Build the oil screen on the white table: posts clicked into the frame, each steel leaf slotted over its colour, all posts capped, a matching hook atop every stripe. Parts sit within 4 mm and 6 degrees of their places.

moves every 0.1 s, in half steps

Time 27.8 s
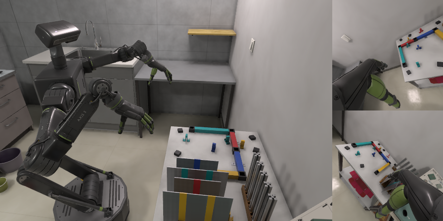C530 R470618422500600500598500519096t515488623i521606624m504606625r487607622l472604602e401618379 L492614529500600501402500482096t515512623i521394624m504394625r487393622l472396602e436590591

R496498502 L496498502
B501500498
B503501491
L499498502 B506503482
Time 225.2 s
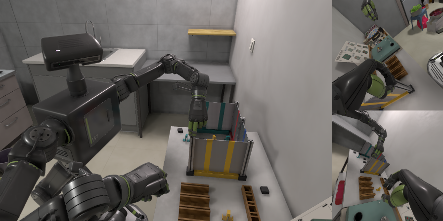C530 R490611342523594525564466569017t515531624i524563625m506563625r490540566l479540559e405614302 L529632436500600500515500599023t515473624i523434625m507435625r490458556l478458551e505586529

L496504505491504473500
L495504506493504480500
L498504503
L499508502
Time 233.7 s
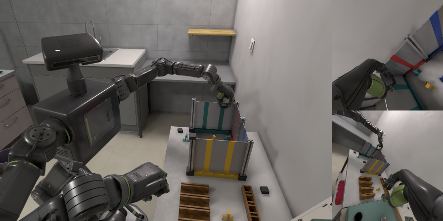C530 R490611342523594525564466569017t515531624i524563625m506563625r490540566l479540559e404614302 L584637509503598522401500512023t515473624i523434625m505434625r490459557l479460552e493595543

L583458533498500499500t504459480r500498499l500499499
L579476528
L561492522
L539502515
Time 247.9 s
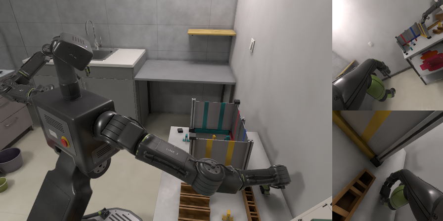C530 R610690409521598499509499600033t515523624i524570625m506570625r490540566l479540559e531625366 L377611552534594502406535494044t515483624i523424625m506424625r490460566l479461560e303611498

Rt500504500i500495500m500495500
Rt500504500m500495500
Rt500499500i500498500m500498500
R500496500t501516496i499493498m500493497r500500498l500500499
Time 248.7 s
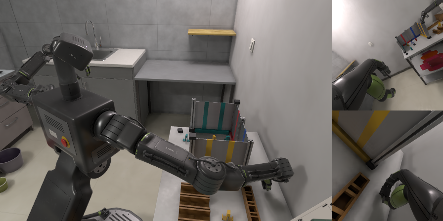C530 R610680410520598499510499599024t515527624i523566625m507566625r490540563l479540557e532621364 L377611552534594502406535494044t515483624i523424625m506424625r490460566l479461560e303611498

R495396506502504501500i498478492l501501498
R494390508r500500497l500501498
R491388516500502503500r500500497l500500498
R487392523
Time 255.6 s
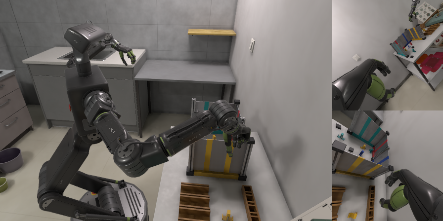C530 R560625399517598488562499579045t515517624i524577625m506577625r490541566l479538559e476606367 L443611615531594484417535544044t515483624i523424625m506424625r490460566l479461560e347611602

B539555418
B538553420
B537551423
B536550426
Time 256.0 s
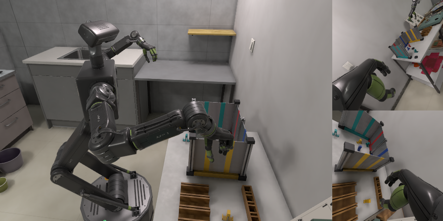C530 R543625392513598484579499562045t515517624i524577625m506577625r490541566l479538559e454606381 L480611629526594477430535562044t515483624i523424625m506424625r490460566l479461560e385611639

B533547431
B529543437
B526538444
B523533451
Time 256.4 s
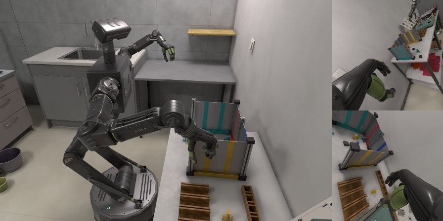C530 R530625389510598482589499546045t515517624i524577625m506577625r490541566l479538559e439606395 L511612634521594473442535574044t515483624i523424625m506424625r490460566l479461560e421611662

B519528459
B514522468
B510516477
B506509487
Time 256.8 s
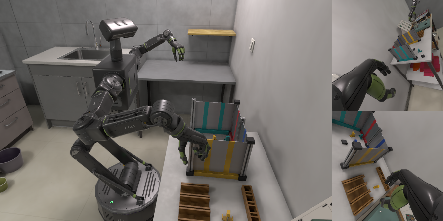C530 R523625388508598481592499538045t515517624i524577625m506577625r490541566l479538559e432606404 L526612634519594471449535579044t515483624i523424625m506424625r490460566l479461560e441611671

hold
hold
hold
hold
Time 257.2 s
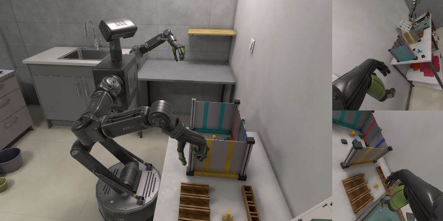C530 R522625388509598482592499538045t515517624i524577625m506577625r490541566l479538559e432606405 L526611633519594471449535579044t515483624i523424625m506424625r490460566l479461560e443611672

hold
R501492518500494500500t500499500i500501500m500501500
R499488537503488500500
R497488560503482500500
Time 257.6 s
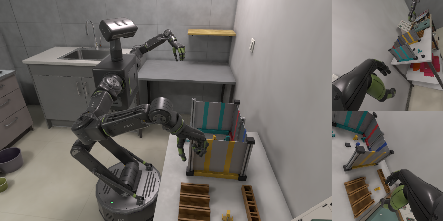C530 R522624393510598483590498544046t515516624i524577625m506578625r490541566l479538559e431606404 L526611634519594471449535579044t515483624i523424625m506424625r490460566l479461560e443611672

R495494579503476500500t500499500
R496498595504472498500
R495500602506470499500
R496504605506470499500
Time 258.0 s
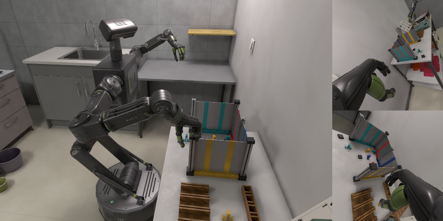C530 R521624414514598488579497561047t515516624i524578625m506578625r490541566l479538559e429604405 L526611634519594471449535579044t515483624i523424625m506424625r490460566l479461560e443611672

R497510606506470499500
R497516606504472498500
R499520604504474498500
R498526602504476498500
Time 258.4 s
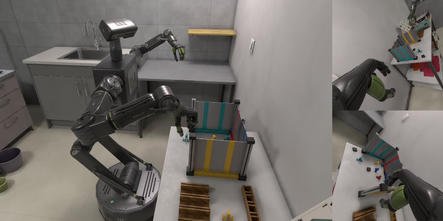C530 R521628437517598493565495576047t515516624i524578625m506578625r490541566l479538559e431606405 L526611634519594471449535579044t515483624i523424625m506424625r490460566l479461560e443611672

R499532600504476498500
R499542597504476498500
R499548594502478497500
R500554590501480498500
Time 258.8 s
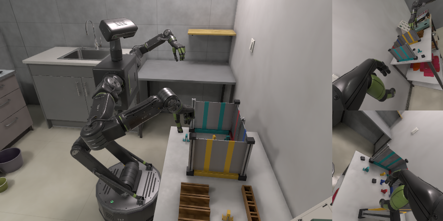C530 R521637457519598497551493586047t515516624i524578625m506578625r490541566l479538559e437613405 L526611634519594471449535579044t515483624i523424625m506424625r490460566l479461560e443611672

R499558587501480498500e542538511
R500562586501478498500
R502564584500478497500
R500566583498478499500
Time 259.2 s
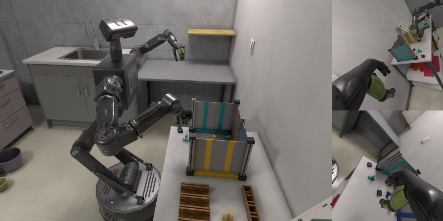C530 R521651476520598500537493593047t515516624i524578625m506578625r490541566l479538559e447623408 L526611634519594471449535579044t515483624i523424625m506424625r490460566l479461560e443611672

R499564584498478499500
R502562584498478499500
R502562587497476498500
R502560587496474499500
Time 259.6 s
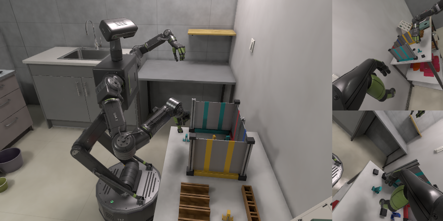C530 R522665495520598501520495598047t515516624i524578625m506578625r490541566l479538559e458635416 L526611634519594471449535579044t515483624i523424625m506424625r490460566l479461560e443611672

R500556586496474499500
R501556588496472499500
R501556588496472499500
R500554583496472499500
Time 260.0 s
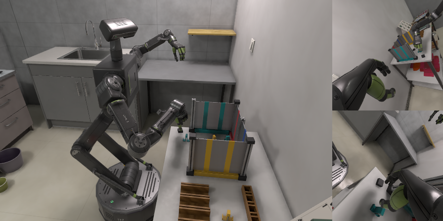C530 R522678514520598501500499600047t515516624i524578625m506578625r490541566l479538559e471646429 L526612634519594471449535579044t515483624i523424625m506424625r490460566l479461560e443611672

R501548571497476498500
R500540553498482499500
R499530532500486500500
R498516513500492500500
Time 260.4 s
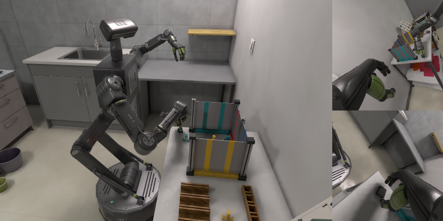C530 R523686524520598502487500599047t515516624i524578625m506578625r490541566l479538559e477651439 L526612634519594471449535579044t515483624i523424625m506424625r490460566l479461560e443611672

hold
hold
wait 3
R497498498
hold
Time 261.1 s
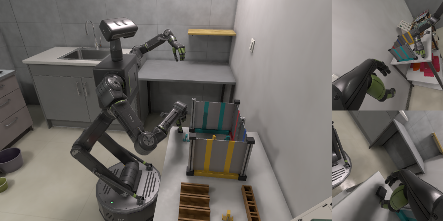C530 R522686524520598502486500599047t515516624i524578625m506578625r490541566l479538559e477651439 L526612634519594471449535579044t515483624i523424625m506424625r490460566l479461560e443611672

hold
hold
R500512497t500505500i500496500m500495500
R501524496
R500524497t500505500i500496500
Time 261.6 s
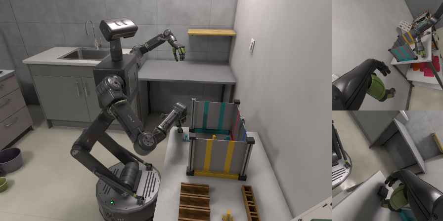C530 R522689524520598502486500599041t515519624i524575625m506574625r490541566l479538559e476652439 L526612634519594471449535579044t515483624i523424625m506424625r490460566l479461560e443611672

R501516498t500504500i500496500m500495500
R498508499t500504500i500496500m500495500
Rt500504500i500496500
Rt500504500i500496500m500495500
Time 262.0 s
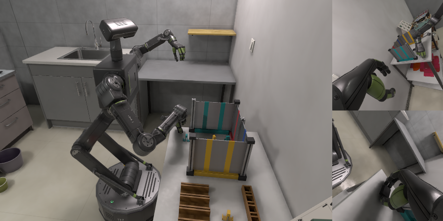C530 R523691524520598502486500599031t515523624i524571625m506569625r490541566l479538559e475653440 L526612634519594471449535579044t515483624i523424625m506424625r490460566l479461560e443611672

Rt500504500i500496500m500495500
Rt500504500i500496500m500495500
R500496497t500499500i500496500m500501500
R500482497498502499500t500508498i500497499m500496498
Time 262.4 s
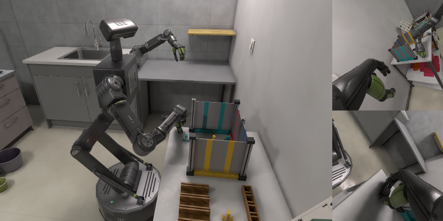C530 R522691524520598502486500599028t515524625i524567625m506566626r490541566l479538559e475653440 L526611634519594471449535579044t515483624i523424625m506424625r490460566l479461560e443611672

R500462500500504497500t502526492i499490497m500488495r500500497l500501498
R499438502499506494500t504540483i498483494m499481492l501500497
R497418500500510493500t505543479i497480493m499479490r500500497l501501497
R498402499499512492500t505542480i497479493m499478490r500500497l501501497
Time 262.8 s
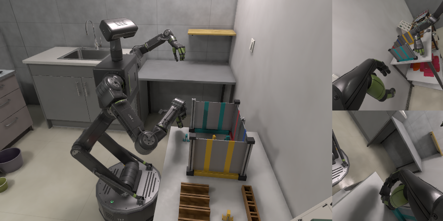C530 R523679524524597501491501600024t515527624i524566625m506566625r490541564l479539557e478649438 L526612634519594471449535579044t515483624i523424625m506424625r490460566l479461560e443611672

R500396500499512492500i497479492r500500497
R502394501499512494500r500500497l500500498
R502394501500510497500r500500497l500500498
R506396502500508500500
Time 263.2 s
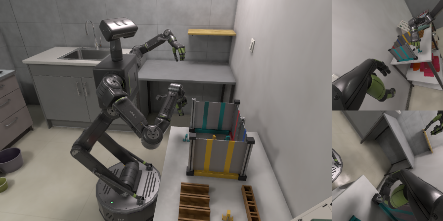C530 R523657524528596498500502600024t515527624i525566625m509566625r490541560l479540554e485641439 L526612634519594471449535579044t515483624i523424625m506424625r490460566l479461560e443611672

R510404503502508501500i496480493r500501497l500501498
R516424505502506504500
R522444507502504504500
R529448505502506504500t506542479m496477489r499501498l500501499
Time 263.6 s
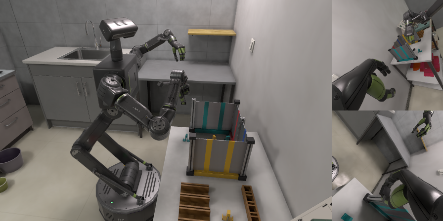C530 R527640526526596498504501600024t515527624i524566625m509566625r490542558l479541552e493632443 L526612634519594471449535579044t515483624i523424625m506424625r490460566l479461560e443611672

R533446500501508506500
R545454497501508506500
R555468497501506506500
R548488496502506504500t505541480i498478492m502479490r500501499
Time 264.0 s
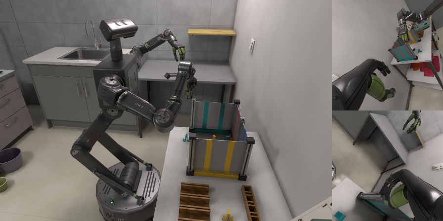C530 R536631526522598497510501600023t517527624i523567625m503565625r490542556l478541551e499625447 L526612634519594471449535579044t515483624i523424625m506424625r490460566l479461560e443611672

R531504496500504503500
R512508497
R501502498t503542480
R498498499501500498500
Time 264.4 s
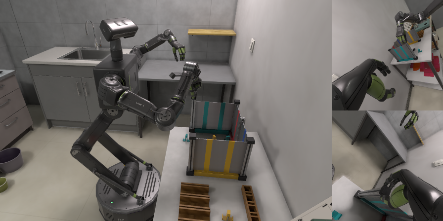C530 R540632525520598497511501599023t518527624i524567625m503564625r490543556l478542551e499625449 L527612634519594471449535579044t515483624i523424625m506424625r490460566l479461560e443611672

hold
R498498499500498500500t502542480
R498502499499488502500
R500504500499478504500
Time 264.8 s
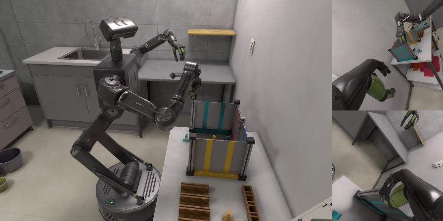C530 R541632526520598497508501600024t517527624i524567625m503565625r490543556l478542551e500625449 L526612634519594471449535579044t515483624i523424625m506424625r490460566l479461560e443611672

R500506500499482504500
R498504499499492502500
R497506498t502542479
R497508498
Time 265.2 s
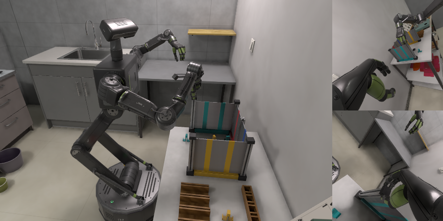C530 R541634526518598498499502600024t516527624i524567625m503565625r490543556l478542551e500625450 L527612634519594471449535579044t515483624i523424625m506424625r490460566l479461560e443611672

R497506498
hold
hold
R500504497500502500500t503541480
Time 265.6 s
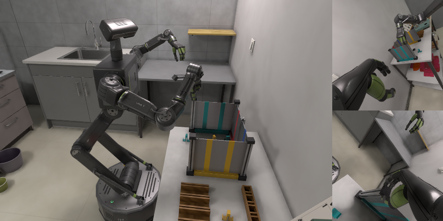C530 R541635526518598498499502600024t515527624i524567625m503565625r490543556l478542551e500626450 L526611634519594471449535579044t515483624i523424625m506424625r490460566l479461560e443611672

R498508496500504500500
R497514498
R497520498
R500524497
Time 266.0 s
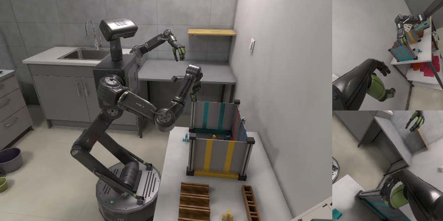C530 R540637526518598498501502600024t514527624i524566625m503565625r490543556l478542551e499627449 L526611634519594471449535579044t515483624i523424625m506424625r490460566l479461560e443611672

R500522497
R500524497
Rt507543480i497480493
hold
hold
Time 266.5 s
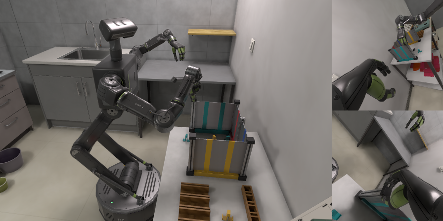C530 R540637526520598499501501600024t514526624i523565625m503564624r490543556l478542551e499628449 L526611634519594471449535579044t515483624i523424625m506424625r490460566l479461560e443611672

R501510496t503524493i499490497m502490496
R501500496t499500500i501500500m500499500
R500500497t499498500i500502500m499502500
R500496497t499496500i500504500m499503500
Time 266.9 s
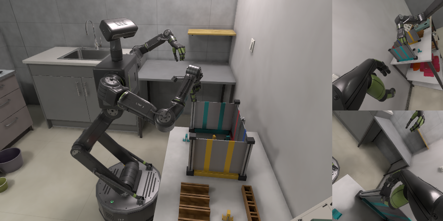C530 R541637526518598498501502600027t514524624i524567625m503566625r490543556l478542551e499627450 L526612634519594471449535579044t515483624i523424625m506424625r490460566l479461560e443611672

R498482496t500490499i500510500m500510500r500499502l500499502
R500466497501502498500t501488499i500514500m501514500r501497503l501497503
R498464499503508500500t501493500i500508500m503510500r500498506l501498505
R500468497502514501500t501498500i500502500m503504500r500499504
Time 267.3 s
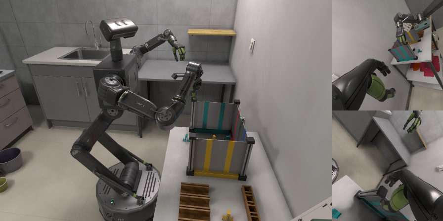C530 R541632526518598498504501600050t515514624i524579625m504579625r490540559l479539554e500624450 L527611634519594471449535579044t515483624i523424625m506424625r490460566l479461560e443611672

R503470490502522501500t500502500
R505470481503530502500t500502500r500500502l500500502
R509478472505536504500r500500502
R513490462504536501500r500500502l500500502
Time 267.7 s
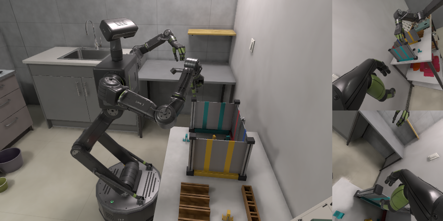C530 R542626522516599496524500597048t515516624i524578625m506578625r490541563l478539557e500622448 L526612634519594471449535579044t515483624i523424625m506424625r490460566l479461560e443611672

R514502458504536501500r500500502
R515510456505536504500r500500502l500500502e482502471
R515518456505536504500r500500502
R514524455503536502500
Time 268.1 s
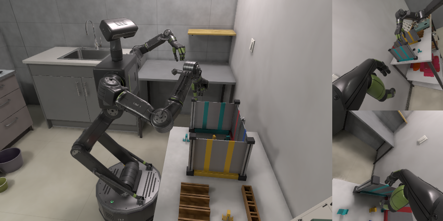C530 R546629513513599496549497587047t515516624i524578625m506578625r490541565l478539559e496623441 L526611634519594471449535579044t515483624i523424625m506424625r490460566l479461560e443611672

R514530455503536502500
R515536454503536502500l501500500
R512548451503536502500
R507558450503536502500
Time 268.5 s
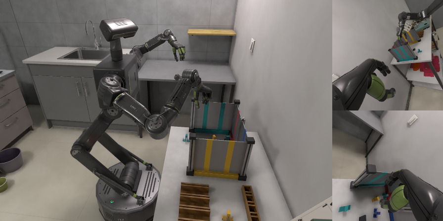C530 R549637504509599495571497570047t515516624i524578625m506578625r490541566l479539559e490627435 L526612634519594471449535579044t515483624i523424625m506424625r490460566l479461560e443611672

R500568447505536504500
R494572442503536502500
R493574437503536502500
R492572438503536502500
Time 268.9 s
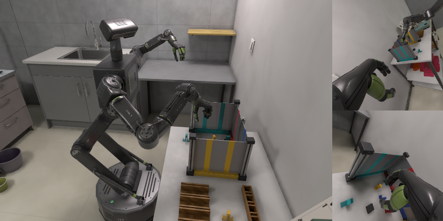C530 R549652492506600496587497549047t515516624i524578625m506578625r490541566l479539559e479635429 L526611634519594471449535579044t515483624i523424625m506424625r490460566l479461560e443611672

R494572448503536502500
R496570462503536502500
R498566473503536502500
R499562479503536502500
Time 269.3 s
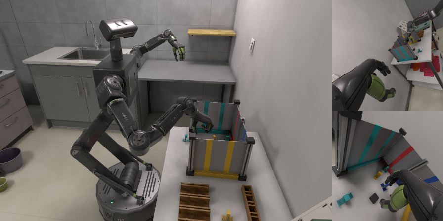C530 R548668483503600498597498523047t515516624i524578625m506578625r490541566l479539559e471641426 L526611634519594471449535579044t515483624i523424625m506424625r490460566l479461560e443611672

R498560486502538501500
R497556490502536501500
R498550496503534502500e498524516
R498544496503530502500
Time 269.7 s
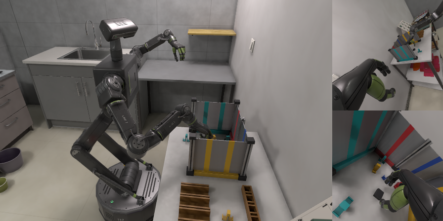C530 R548680481501600500600499496047t515516624i524578625m506578625r490541566l479539559e469647429 L526612634519594471449535579044t515483624i523424625m506424625r490460566l479461560e443611672

R500534497500524503500
R500524497500516500500
R498512499500508500500
hold
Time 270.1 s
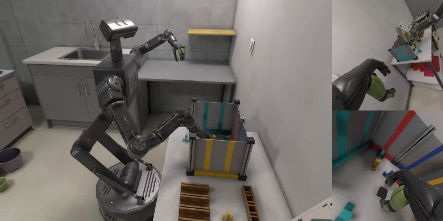C530 R548686481500600500599500483047t515516624i524578625m506578625r490541566l479539559e469651432 L526612634519594471449535579044t515483624i523424625m506424625r490460566l479461560e443611672

hold
R498510499500496500500t500505500i500496500m500496500
R498522499500492500500
R497524498i500496500m500496500
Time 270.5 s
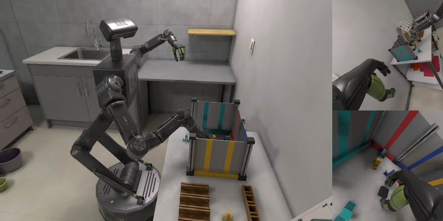C530 R549688481499600500599500486041t515519624i524575625m506576625r490541566l479539559e469651432 L526611634519594471449535579044t515483624i523424625m506424625r490460566l479461560e443611672

R497516498t500503500i500496500m500496500
R498508499t500503500i500496500m500496500
Ri500496500m500496500
Rt500503500i500496500m500496500
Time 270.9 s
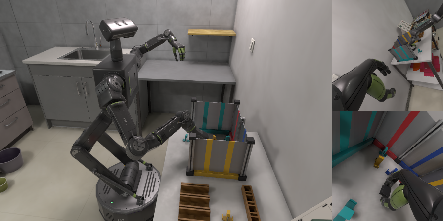C530 R548691481499600500599501487034t515522624i524570625m506571625r490541566l479539559e468652432 L526611634519594471449535579044t515483624i523424625m506424625r490460566l479461560e443611672

Rt500503500i500496500m500496500
Rt500503500i500496500m500496500
R500494497t500503500i500496500m500496500
R500482497t500499500i500501500m501500500
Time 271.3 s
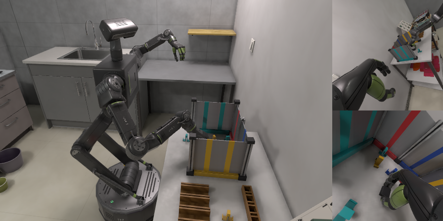C530 R548691481499600500599501487028t515524624i524567625m506567625r490541566l479539559e468652432 L526612634519594471449535579044t515483624i523424625m506424625r490460566l479461560e443611672

R504464498t501516496i499493498m500494498r500500499l500500499
R516442499t503532488i498486495m500487494r500500497l500500497
R531428499500500497500t505542481i497479492m499480491
R548418496i497479492r500500497l501500497
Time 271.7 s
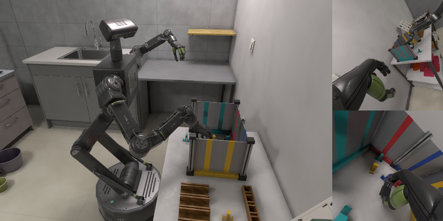C530 R552680481500600500599499487024t515527623i524566625m507567625r490541563l479539557e473648433 L526611634519594471449535579044t515483624i523424625m506424625r490460566l479461560e443611672

R556414495i497477492m499479491r500500497l501501497
R559412492t505539482
R557410491500502497500r500500497l500501498e552452517
R551408489
